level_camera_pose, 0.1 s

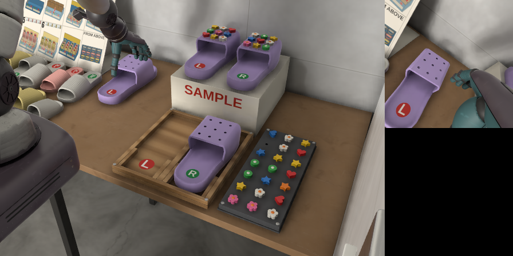R -199 546 1059, -7 100 4, 45 0 89, 96, tips 15 -16 120, 21 110 122, 4 111 122, -13 111 119, -28 109 99. Base. Camera 656, 0 59 80, 100 0 0
R450636515493600504545500589096t500500500i500500500m500500500r500500500l500500500 B500500500

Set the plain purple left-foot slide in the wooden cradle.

R450637527t500499500m500501500
